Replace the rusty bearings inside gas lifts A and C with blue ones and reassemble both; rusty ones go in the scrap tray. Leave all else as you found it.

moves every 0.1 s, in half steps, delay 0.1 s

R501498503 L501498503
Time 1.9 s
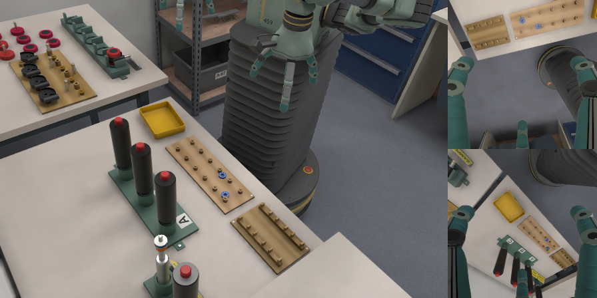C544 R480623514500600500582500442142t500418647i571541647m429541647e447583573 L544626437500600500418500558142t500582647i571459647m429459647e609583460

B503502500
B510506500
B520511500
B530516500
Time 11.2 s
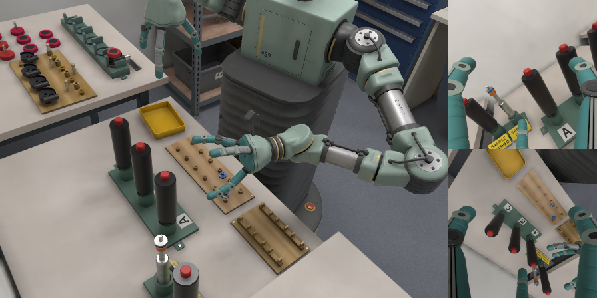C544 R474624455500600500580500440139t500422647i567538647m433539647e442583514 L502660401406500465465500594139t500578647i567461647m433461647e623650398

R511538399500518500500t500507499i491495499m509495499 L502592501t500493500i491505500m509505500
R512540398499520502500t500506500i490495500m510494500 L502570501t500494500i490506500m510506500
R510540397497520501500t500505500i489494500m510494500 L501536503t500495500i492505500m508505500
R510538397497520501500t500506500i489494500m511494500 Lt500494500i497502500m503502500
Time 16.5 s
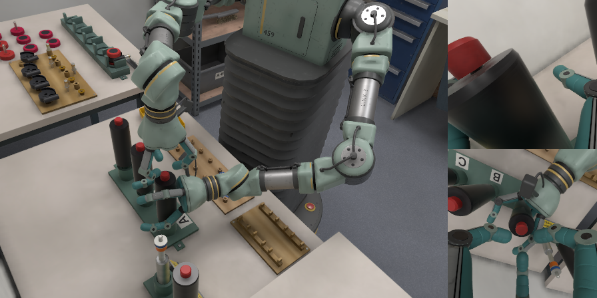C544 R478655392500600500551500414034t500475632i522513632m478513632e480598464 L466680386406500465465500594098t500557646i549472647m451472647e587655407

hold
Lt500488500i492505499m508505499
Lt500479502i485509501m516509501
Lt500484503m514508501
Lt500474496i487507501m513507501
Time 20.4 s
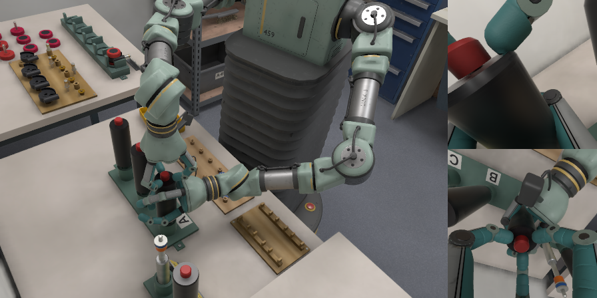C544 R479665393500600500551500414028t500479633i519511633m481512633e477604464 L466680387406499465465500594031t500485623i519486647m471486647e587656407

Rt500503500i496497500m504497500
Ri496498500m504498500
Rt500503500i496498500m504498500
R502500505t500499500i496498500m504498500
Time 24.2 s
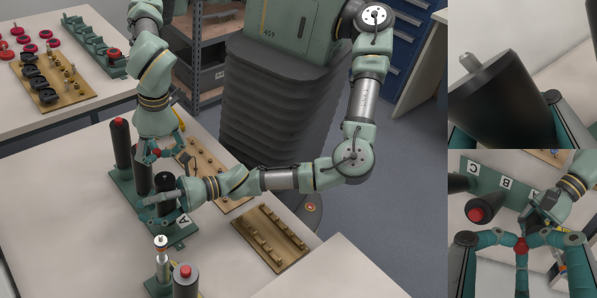C544 R472654402500600500551500414013t500485631i511506630m487507631e463596473 L466680386406500465465500594031t500485622i519486647m472486647e587655407

R422494603 L502480505
R424494602 L502466505
R426492602 L501454503499500502500
R426492602 L501450503
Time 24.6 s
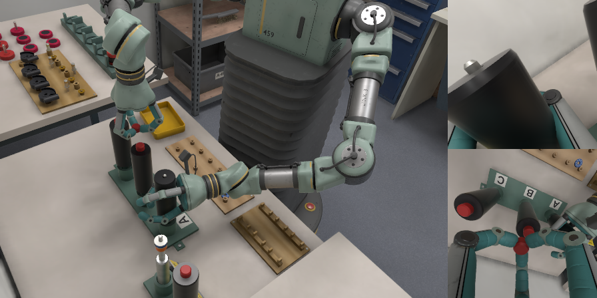C544 R458653421500600499551499414013t500485631i511506630m487507631e444595491 L466678387407499464464500593029t500487624i519486647m472486647e587655406

R424492602 L501448503
R422494601 L501446503
R425496600 L501450503
R425496600 L502450501
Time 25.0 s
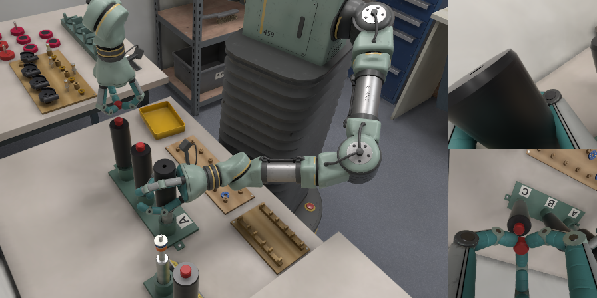C544 R443652440500600499551499414013t500485631i511506630m487507631e433594511 L466670387407499464464500593030t500486623i519486647m472486647e588650404

R429510595 L502450501
R432534590 L502450501
R447568570 L502452501
R467594547 L502456501
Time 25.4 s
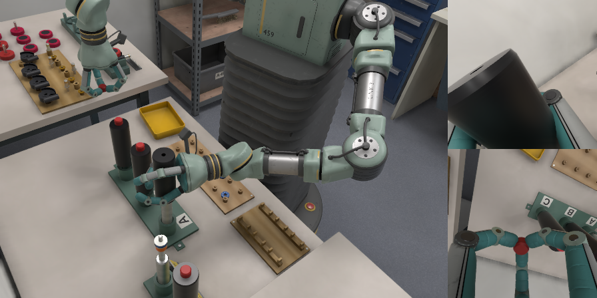C544 R430655459500600500551499414013t500485631i511506630m487507631e426596530 L466661387407498464464500593030t500485623i519486647m472486647e589644401

R486612525 L503464499
R496620509
R501620503
R502620501
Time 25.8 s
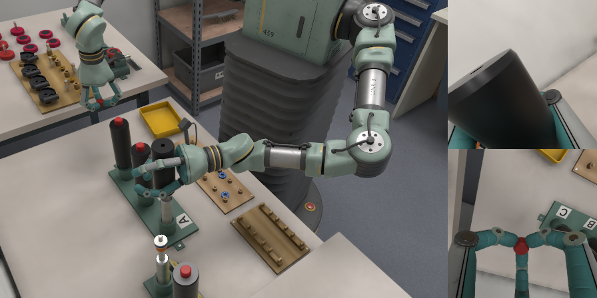C544 R425675465501600500551500414013t500485631i511506630m487507631e425607535 L465655387407499464464501593029t500487624i519486647m472486647e589640399

R504620502
R504622502m522487480
R504616502
R504604502
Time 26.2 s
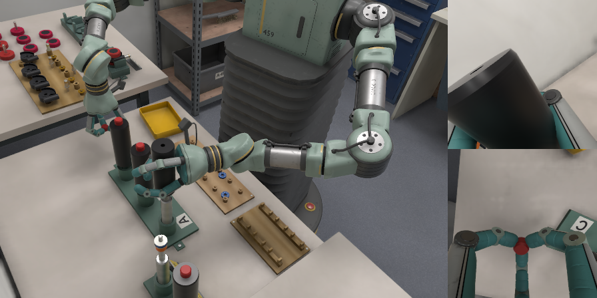C544 R425699465501600500551500414013t500485631i511506630m487507631e426620533 L465655387407499464464500593030t500486623i519486647m472486647e589640399

R502580501
R503556499499500502500
R502530501
hold
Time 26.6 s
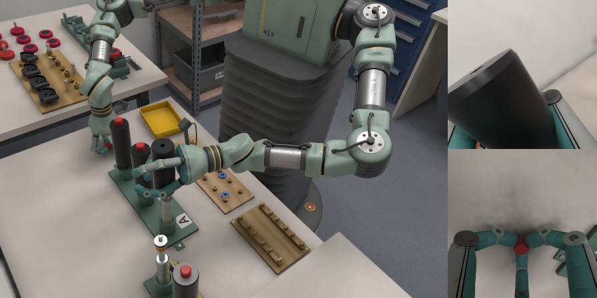C544 R425716465500600500551500414013t500485631i511506630m487507631e428630531 L465655387407499464464500593030t500485623i519486647m472486647e589640399

hold
Ri482490486m522488480
hold
hold
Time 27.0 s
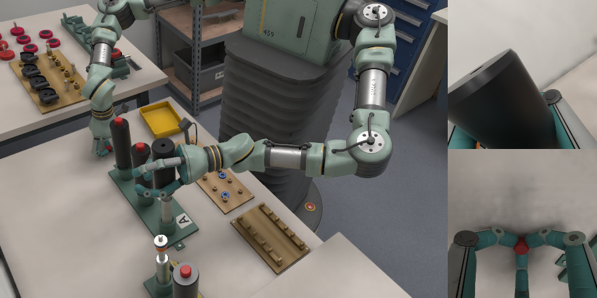C544 R425718465500600500551500414013t500485631i511506630m487507631e428631531 L466655387407499464464500593030t500486623i519486647m472486647e589640399

L501496503501500498500
Rt500511493i486493490m516490487 L504492502
Rt500503498i495498498m506497497 L504480502
Rt500499500i500501500m500500501 L504470500
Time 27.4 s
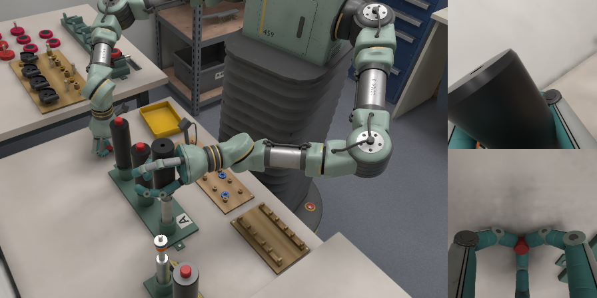C544 R425718465500600500551500414013t500485631i512506631m487507631e428631531 L465655387407499464464500593030t500487623i519486647m472486647e589639399

Rt500498500i501501500m499501500 L504460502
Rt500497500i502501500m498501500 L504456502
Rt500496500i504502500m496502500 L502456501
Rt500492501i508505501m492504501 L502456501
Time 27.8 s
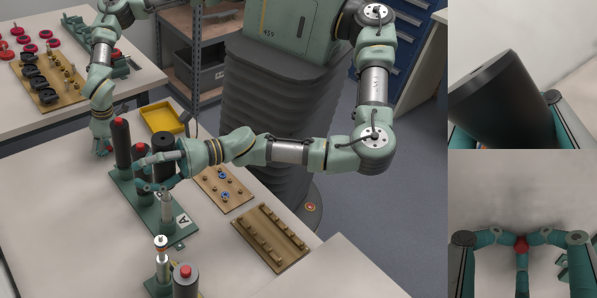C544 R425717465500600500551500414018t500482631i514507631m486508631e428631531 L466649387407499464464500593030t500486623i519486647m472486647e589635398

Rt500491501i509507501m491505501 L502456501
Rt500492502i509507501m491505501 L504456500
Rt500494502i507505502m494504502 L504458502e497464492
R502494501t500495501i503502501m498502501 L504460502e497458492
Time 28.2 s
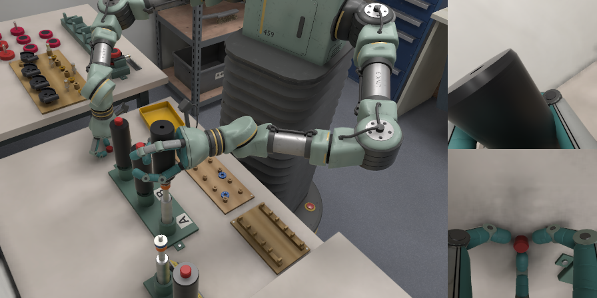C544 R425717465500600500551500414035t500473631i522512631m478512631e428631531 L466641387407499464464500593031t500485623i519486647m472486647e589629396

R502476501t500499501i499499501m501500501 L504464500e494456493
R502450501m502499501 L514472493e505464494
R502414501t500502500i497498500m502499500 L539486483501496498500e529480494
R504390502t500504500 L567494469501492498500e554492494
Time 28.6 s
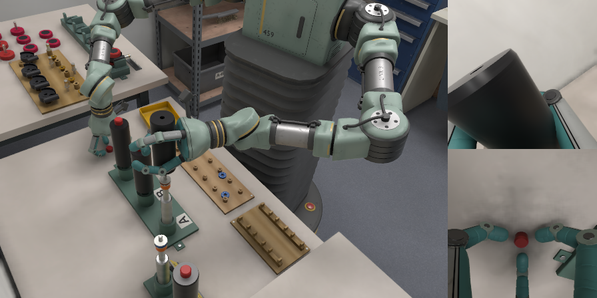C544 R425714465500600500551500414040t500471633i523514633m477513633e427629531 L466636386407499464464501593029t500487624i519486647m472486647e590622395

R504378502t500508497i492495495m509495495 L593498457501490498500e578492494
R504376502t500514493i484491489m516491489 L606500448501488498500e589494497
R502376501t500502499i497498499m504498499 L611500446503488499500e596496503
R502376501t500496503i506504504m494504504 L609498445503488499500e591492507
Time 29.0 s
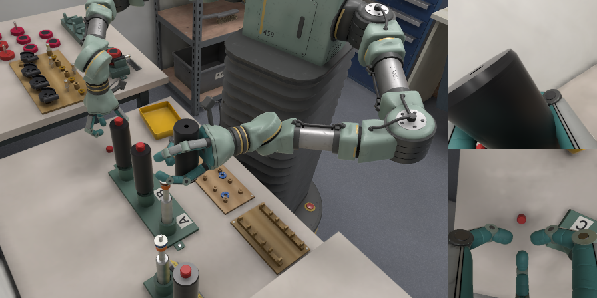C544 R425693465500600500551500414022t500479630i516509628m485509629e425618534 L481636379409500459459501591030t500486623i519486647m472486647e603621393

R502378501 L608498447501488498500e593496512
R506380496 L602500450501488498500e584492515
R519386482 L585500460500490500500e564496514
R533396462 L562498471500494500500e543494511
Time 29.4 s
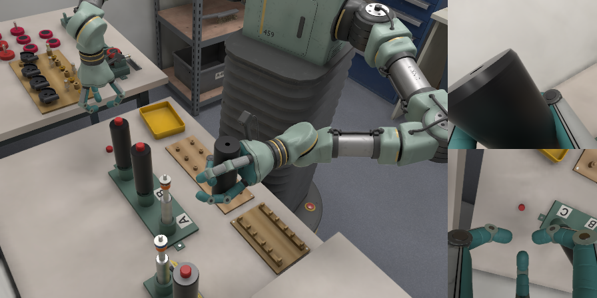C544 R425670465500600500551500414032t500475633i521512632m480512632e425606536 L501636367412500452452500588031t500485622i519486647m472486647e622620395

R550424439 L534498485501496498500e522496506
R563452421 Le502498501
R572480412
R573492408
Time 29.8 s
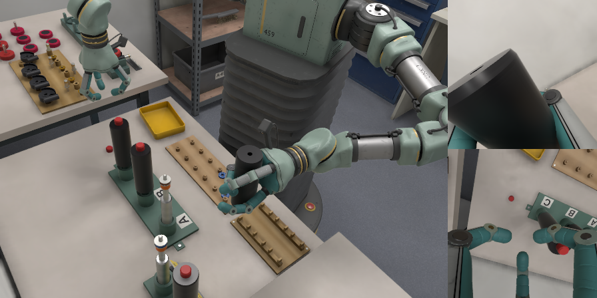C544 R433655454500600500551500414034t500475633i521513632m479513632e427597525 L509637363414500449449500586029t500487624i519486647m472486647e629620397

R575500409
R576500407
R576502407
R576502407
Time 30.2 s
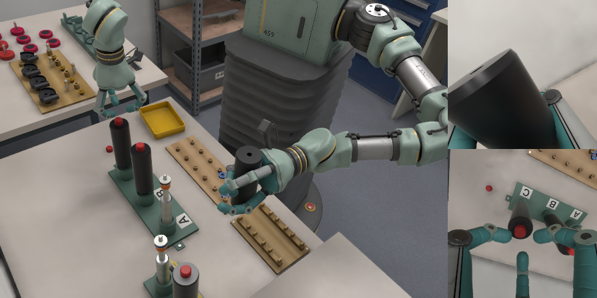C544 R447654436500600501551501414034t500475633i521513632m479513632e435597506 L509637363414500449449500586030t500486623i519486647m472486647e629620397

R575502409
R575500409
R574500411
R574502411
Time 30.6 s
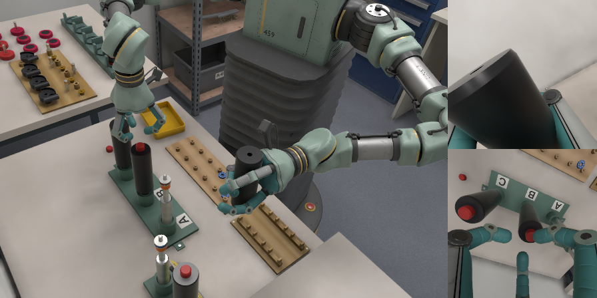C544 R460655418500600501551501414034t500475633i521513632m479513632e447597487 L509637363414500449449500586030t500485623i519486647m472486647e629620397

R573504410
R570506416
R557510434
R538510456
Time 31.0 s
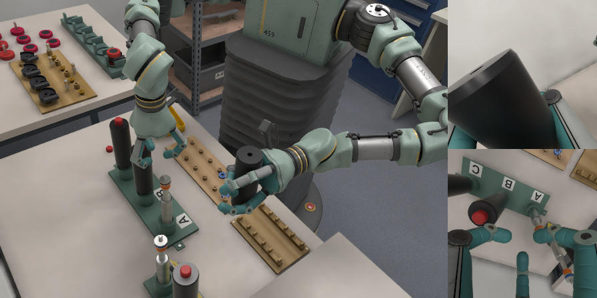C544 R474656400500600501551501414034t500475633i521513632m479513632e467598470 L509637363414500449449500586029t500487624i519486647m472486647e629620397

R517506482
hold
R499498506
hold
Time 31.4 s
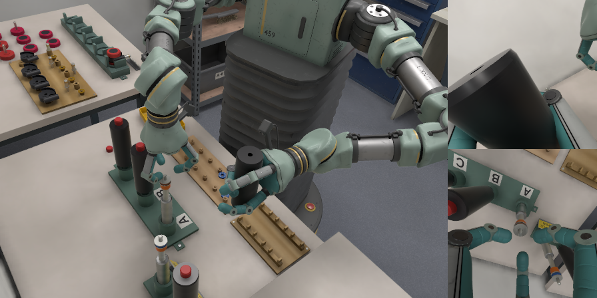C544 R479658393500600500551500414034t500475633i521513632m479513632e478600464 L509637363414500449449500586030t500486623i519486647m472486647e628620397

hold
hold
R502500505
R499516506
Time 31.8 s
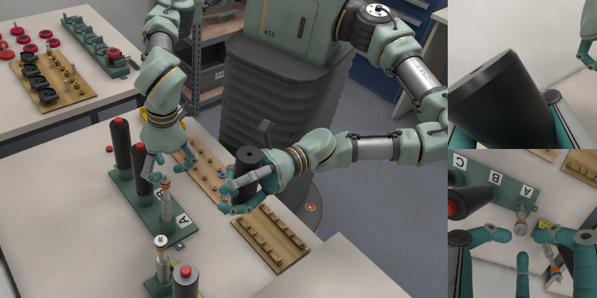C544 R479658393500600500551500414034t500475633i521513632m479513632e478600464 L509637363414500449449500586030t500485623i519486647m472486647e628620397

R499532506
R498540508
R501536507
R501520507
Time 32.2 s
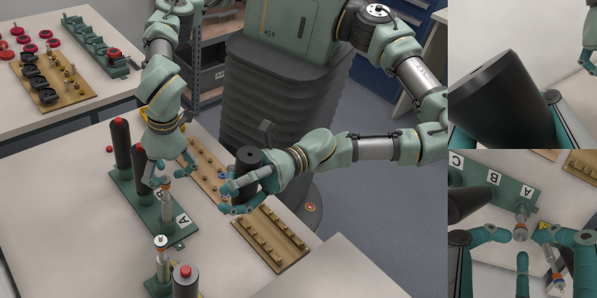C544 R479663393500600500551500414034t500475633i521513632m479513632e477603464 L509637363414500449449500586030t500486623i519486647m472486647e628620397

hold
R499498506
hold
hold
Rt500506499i497498500m503498500
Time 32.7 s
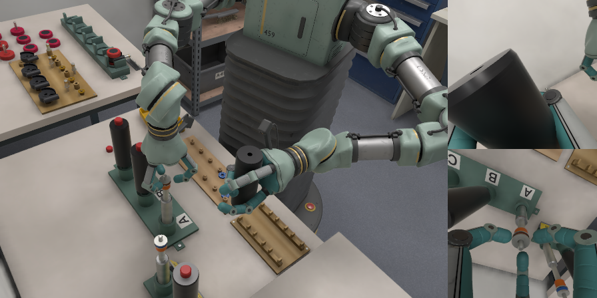C544 R479666393500600500551500414034t500475633i521513632m479513632e477605464 L509637363414500449449500586030t500486623i519486647m472486647e628620397

Rt500506500i496498500m504497500
Ri496498500
Rt500503500i496498500m504497500
Rt500503500i496497500m504498500
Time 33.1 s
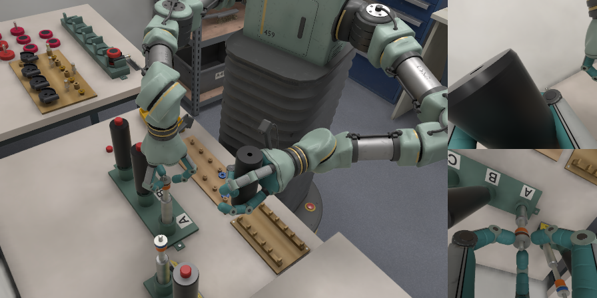C544 R479666393500600500551500414025t500481633i518511632m482510632e477605464 L509637363414500449449500586030t500485623i519486647m472486647e628620397

Rt500503500m504498500
Rt500498500i496497500m500500501
Rt500499499i500500501m501499499
Rt500502498i498499498m504498497
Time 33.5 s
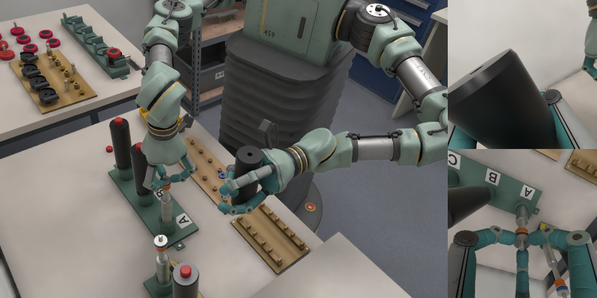C544 R479666393500600500551500414020t500481633i515508633m484509633e477605464 L509637363414500449449500586030t500487624i519486647m472486647e628620397

Rt500504498i496498497m506497496
Ri497499498m504498498
Rt500503499
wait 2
R502486505m504497498
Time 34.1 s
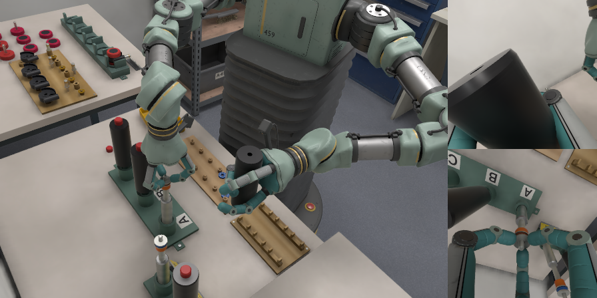C544 R479666393500600500551500414019t500482632i515508632m485509632e477605464 L509637363414500449449500586030t500486623i519486647m472486647e628620397

R502472505
R501460507
R499456511
R489446528t500504498i496498498
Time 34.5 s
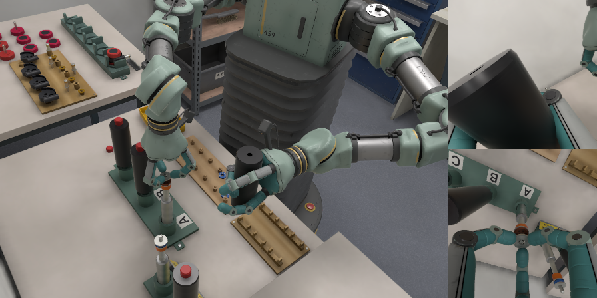C544 R479662393500600500551500414019t500482633i515508632m485509633e477603464 L509637363414500449449500586031t500485623i519486647m472486647e628620397

R477442549
R461454579
R451474601m505497497
R447490614i496497497
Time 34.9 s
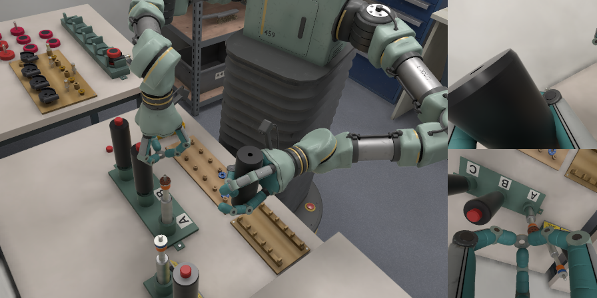C544 R474653403499600500551500414019t500482633i514509632m485509633e466596471 L509637363414500449449500586029t500487624i519486647m472486647e628620397

R446496616t500504497m505496496
R447498614
R447498614
R447498614
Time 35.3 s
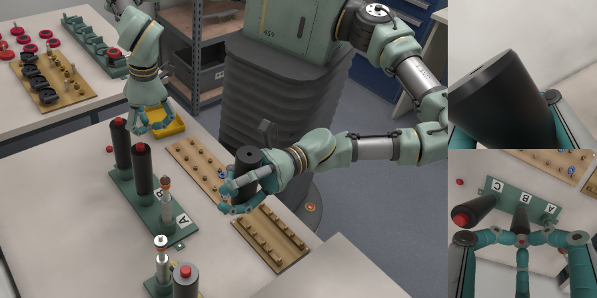C544 R464652424499600499551500414019t500482632i515508632m485509632e446595490 L509637363414500449449500586030t500486623i519486647m472486647e629620397

R445498613
R445498613
R445498613
R446500612
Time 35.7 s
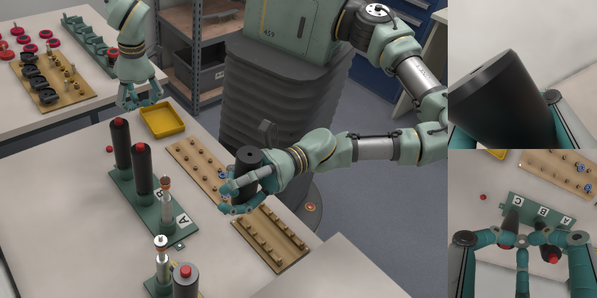C544 R455652445500600499551500414019t500482632i515508632m485509632e433595510 L509637363414500449449500586030t500485623i519486647m472486647e629620397

R447504610
R451526605
R456550594
R468580569
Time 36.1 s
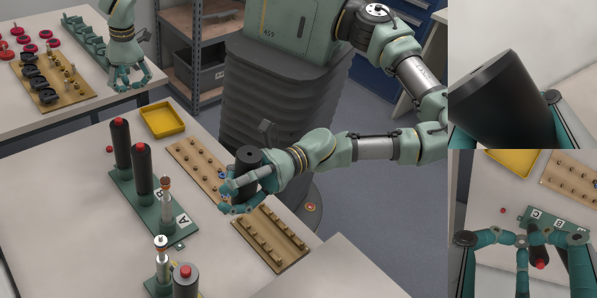C544 R445655465500600499551500414019t500482632i515508632m485509632e426597531 L509637363414500449449500586030t500487624i519486647m472486647e629620397

R481600542
R491616520
R498620508
R501620503e502562490
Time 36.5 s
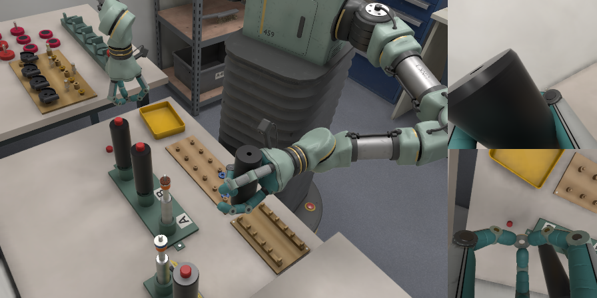C544 R442675473500600500551500414019t500482632i515508632m485509632e424607541 L509637363414500449449500586030t500486623i519486647m472486647e628620397

R502618501e505560485
R501618503e507560485
R503618503e509566485
R502608501e511558481
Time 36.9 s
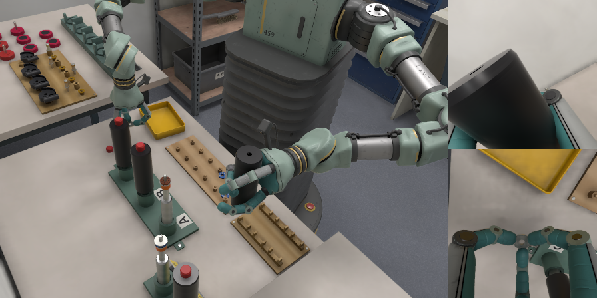C544 R442698473500600500551500414019t500482632i515508632m485509632e425619539 L509637363414500449449500586030t500486623i519486647m472486647e628620397

R502596501
R502570501
R501546503
R501520503
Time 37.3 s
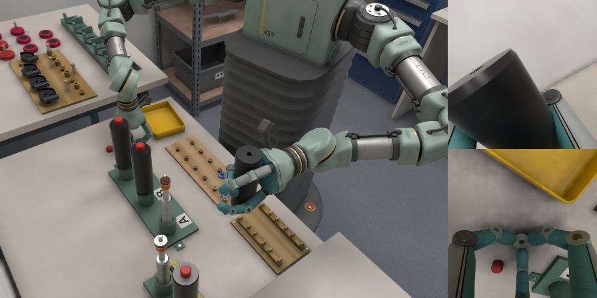C544 R442715473500600500551500414019t500482632i515508632m485509632e427629537 L509637363414500449449500586030t500486623i519486647m472486647e628620397

hold
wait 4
Rt500502499i498498499m503499499
Rt500501500i499500500m501500500
Rt500498500i501501500m499501500
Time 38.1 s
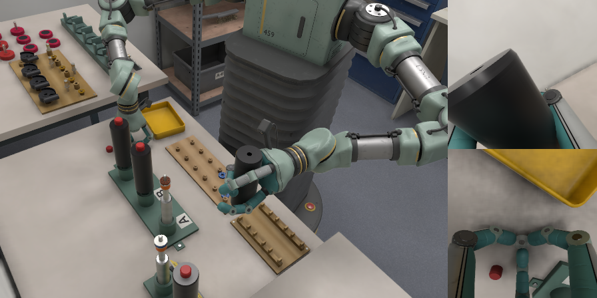C544 R442717473500600500551500414019t500482632i515508632m485509632e427631536 L509637363414500449449500586030t500486623i519486647m472486647e628620397

Rt500497500i503502500m497502500
Rt500495500i504502500m496502500
Rt500493500i506503500m494503500
Ri505503500
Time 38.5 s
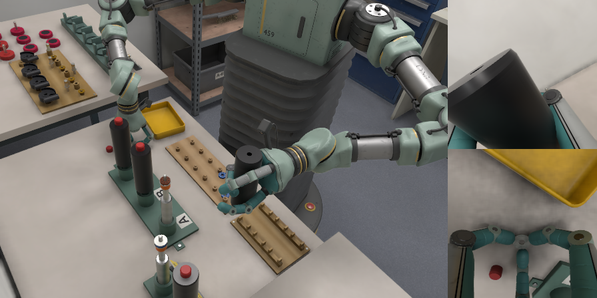C544 R442717473500600500551500414024t500479632i517510632m483510632e427631536 L509637363414500449449500586031t500485622i519486647m472486647e628620397

Rt500495500
Rt500499500
hold
R500484500t500501500
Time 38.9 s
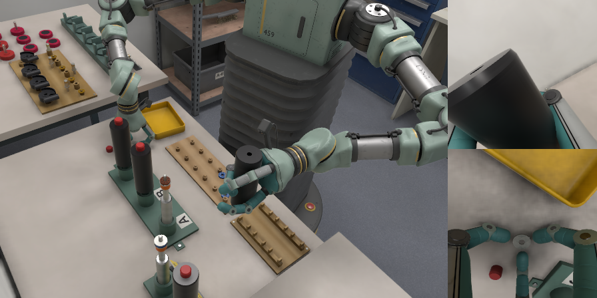C544 R442717473500600500551500414035t500473632i521512632m479512632e427631536 L509637363414500449449500586029t500487624i519486647m472486647e628620397

R500460500
R502428501t500501500
R501398503
R501380503
